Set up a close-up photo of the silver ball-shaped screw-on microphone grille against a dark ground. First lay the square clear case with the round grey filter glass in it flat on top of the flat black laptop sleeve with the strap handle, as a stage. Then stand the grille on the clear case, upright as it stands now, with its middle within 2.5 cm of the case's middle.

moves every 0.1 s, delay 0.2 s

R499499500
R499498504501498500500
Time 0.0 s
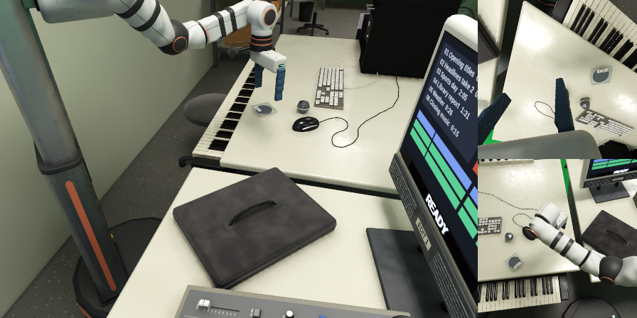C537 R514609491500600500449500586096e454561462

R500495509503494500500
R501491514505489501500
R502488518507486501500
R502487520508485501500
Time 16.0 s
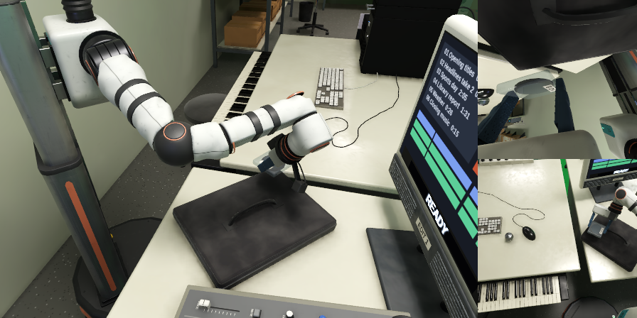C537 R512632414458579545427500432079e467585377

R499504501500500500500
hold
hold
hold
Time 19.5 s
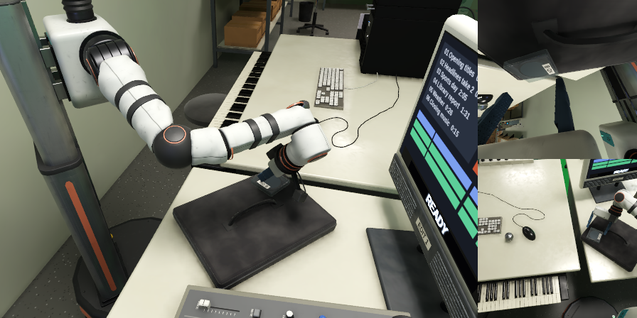C537 R515633413463581546426504433092e467583376

R540514507503507485500
R541518508501507484500
R539518509500507484500
R537517511499506485497
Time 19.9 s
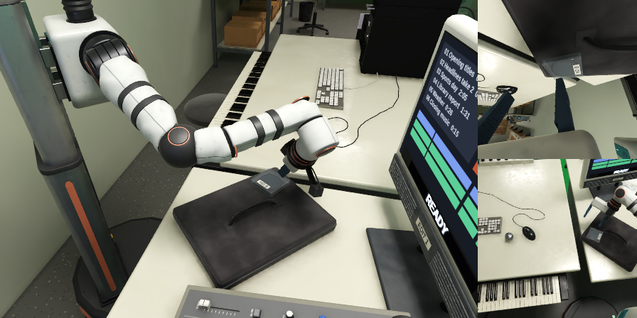C537 R531637415486585551423523441089e470591382

R535516513499505486500
R534515516498504486500
R532513519497503486500
R530511521496502487497
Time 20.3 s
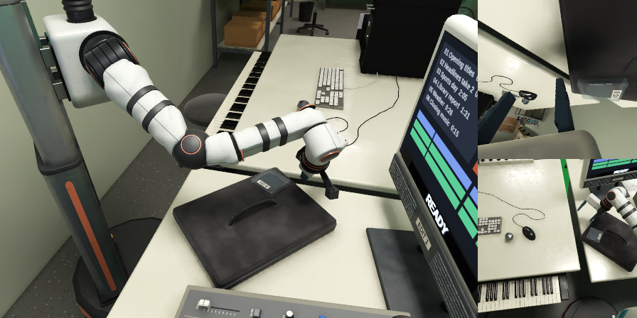C537 R547643420508586551425538447086e474599393

R528509524495500487500
R527507527494499487500
R526503529494499488500
R524500532494498488497
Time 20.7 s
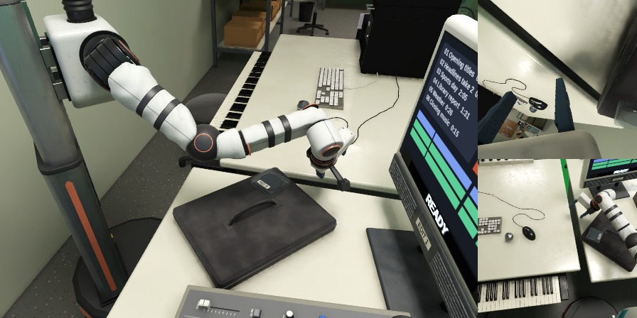C537 R560647430524586545432548444083e478603407

R521496536493496488500
R519492539492495487500
R518488541491494487500
R517485543490493487497
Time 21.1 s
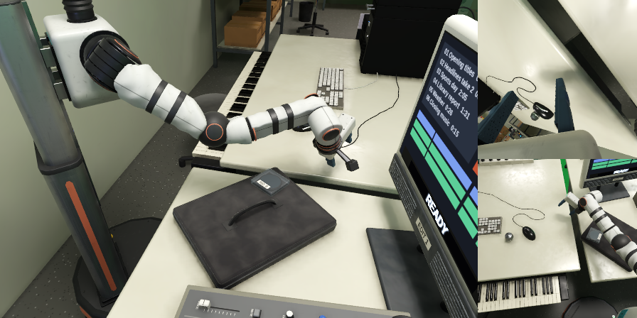C537 R571646445536585538444553436080e482602422

R515480545490492487500
R512476547490491486500
R509472546491491486500
R507470545491491486500
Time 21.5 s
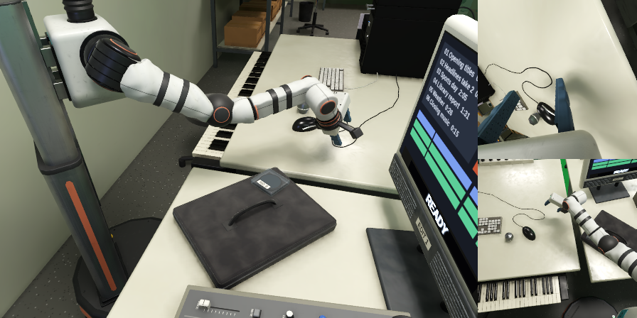C537 R577639461547583532460552425077e484599435

R505468544491491487500
R503466543491491487496
R501465542491490486500
R498464541491490486500
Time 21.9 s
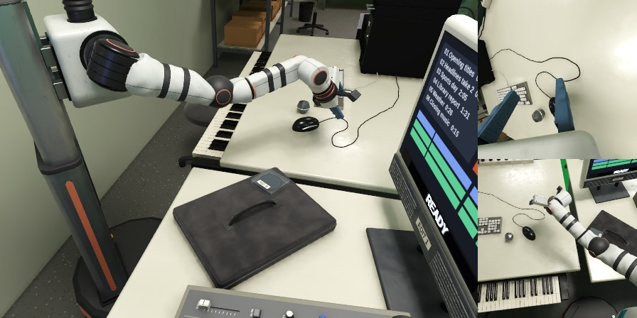C537 R581624483560575528484545412076e483590452

R496462540491491487500
R495462539492491487500
R493461538492491486500
R491461537492491486500
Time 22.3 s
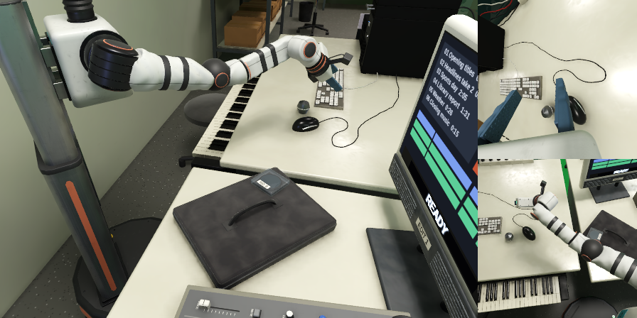C537 R580608500570566527505533406073e480583462

R489460537492491487497
R487461536492491487500
R485461536492491486500
R484463535493492486500
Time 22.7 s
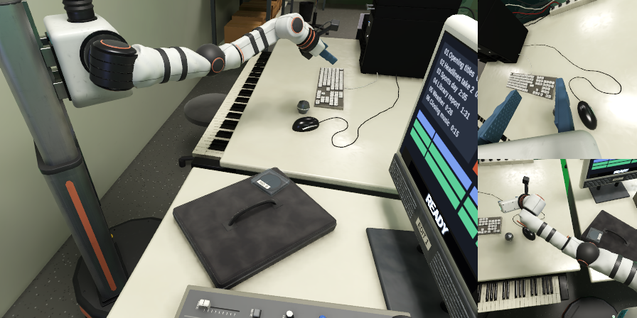C537 R576591517578555529524518404070e476576469

R483472532493492487500
R484483528494493488500
R490501517497496493500
R496515505
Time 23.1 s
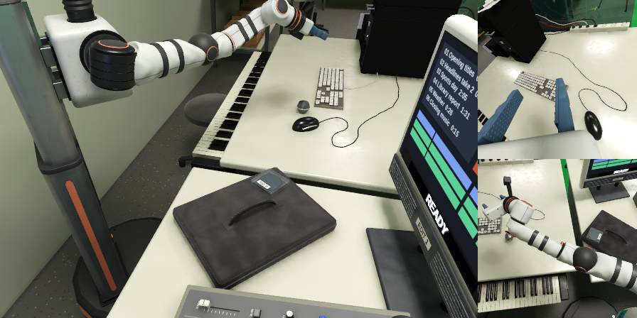C537 R570579531584542534537501407070e471573475

R499513500
hold
R498499499
hold
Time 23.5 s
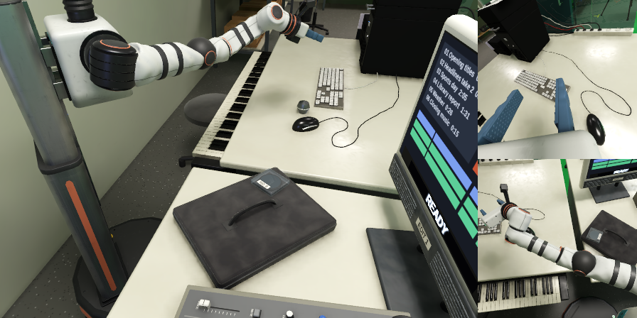C537 R569583532585541534538500407070e470576475

hold
hold
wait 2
R498499499
hold
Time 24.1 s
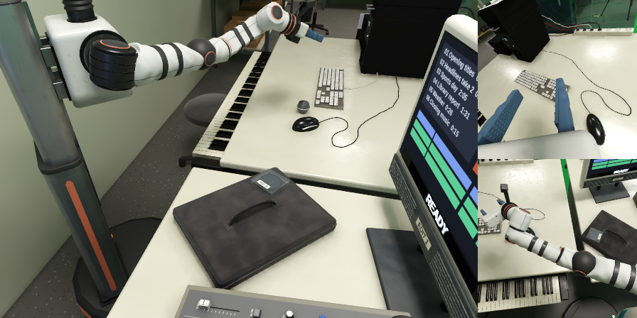C537 R569583532585541534538500407070e470576475

hold
hold
R498500500
R498504500e500505500
R499510500e500510500
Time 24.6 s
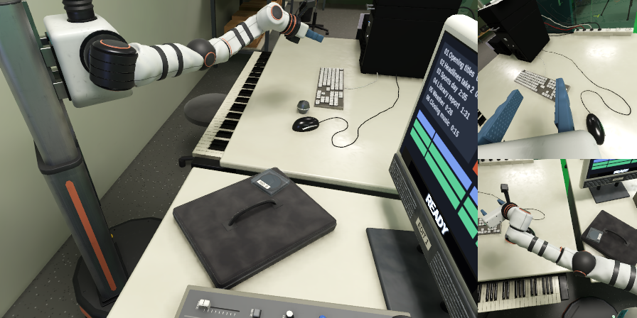C537 R569583532585541534538500407070e470577475

R499515500e501515500
R499518500e500519500
R499522500e500523500
R498526500e500525500
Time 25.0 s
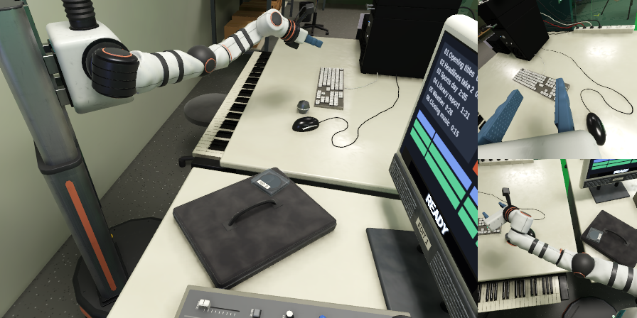C537 R569590532585541534538500407070e470583475

R498527500e500525499
R499523500e500522500
R499520500e500521500
R499521500e500522500
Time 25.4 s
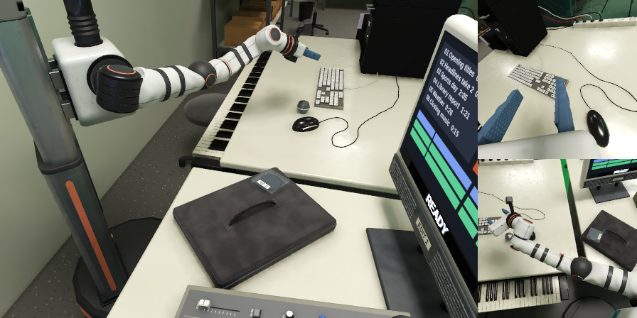C537 R569602532585541534538500407070e470594475

R498521500e500522500
R499521500e500522500
R499520500e500521500
R499520499e500522500
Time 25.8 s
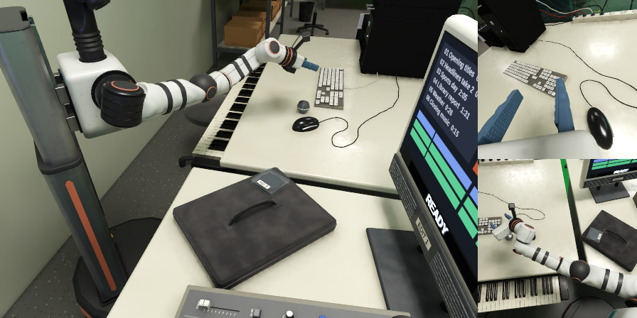C537 R569611532585541534538500407070e470604475

R498521500e500522500
R498521500e500521500
R499519500e500520500
R499520500e500521500
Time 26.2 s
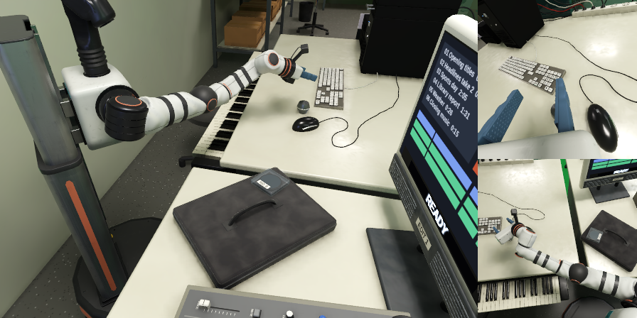C537 R569621532585541534538500407070e470614475

R499521500e500521500
R499521500e500522500
R499519500e500521500
R499516500e500519500
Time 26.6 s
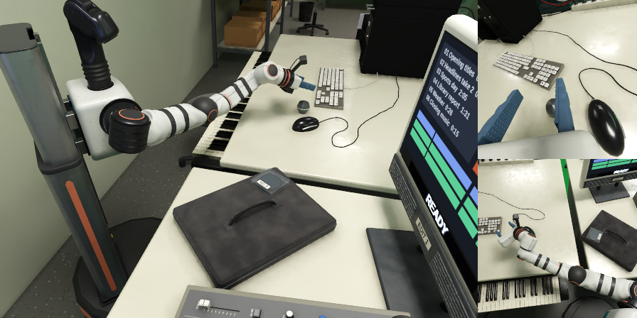C537 R569631532585541534538500407070e470623475

R499510500e500513500
R498505500
hold
hold
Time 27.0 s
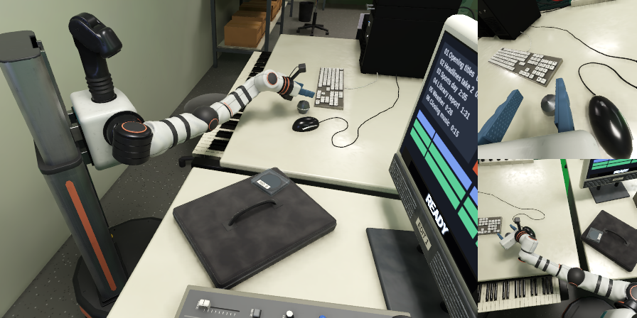C537 R569636532585541534538500407070e470629475

hold
hold
hold
R500509500500499500497
R500518501500498500500
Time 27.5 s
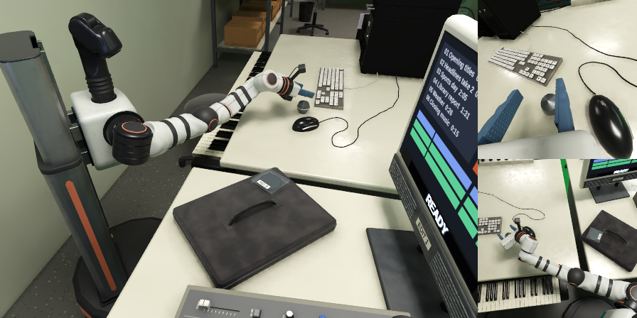C537 R569636532585541534538500407070e470629475

R500523502
R500524501500499499500
R500523500
R499521500
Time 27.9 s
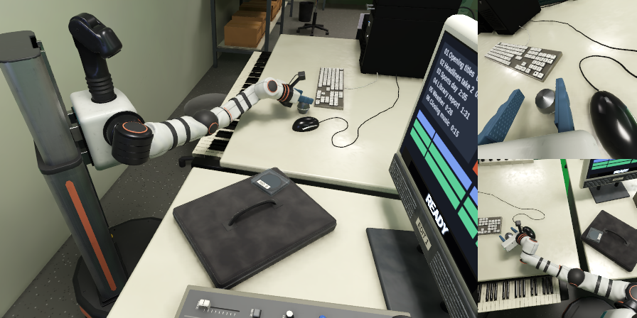C537 R569645533584541536540500408067e470633474

R499516500
R499512500
R498507500
hold
